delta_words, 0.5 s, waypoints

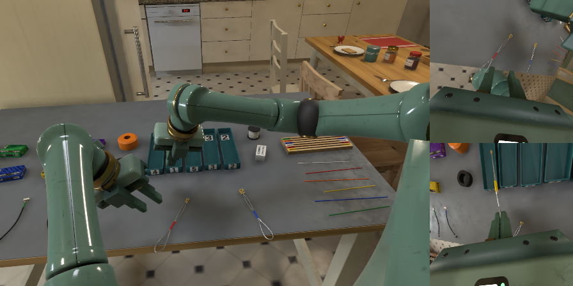R -120 449 555, -32 91 25, 93 25 25, 1. L -146 440 407, 45 86 25, 86 -49 15, 30. Camera 556, -1 58 81, 100 2 0

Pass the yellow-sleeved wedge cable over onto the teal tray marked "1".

R left 13 down 27 away 93 tipaway 9 cw 10 tipright 13 close 1 L right 18 down 44 near 3 tipnear 5 cw 24 tipleft 23
